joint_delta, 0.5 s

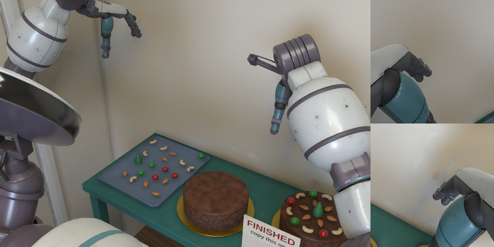R joints 108 47 -49 102 -116 95 -134, 791 -229 1182, -1 10 -99, 100 0 -1, 119, tips 21 -14 152, 30 130 154, 6 130 155. L joints 103 47 -27 101 57 -98 22, 790 345 1289, 22 -1 -98, -97 12 -22, 119, tips 22 14 152, 30 -130 154, 6 -130 154. Torso joints 405. Camera -131 -520 1726, 71 48 -52, 55 -84 -2

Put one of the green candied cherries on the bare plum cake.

R497493467504605395640500 L500500500501500500500500
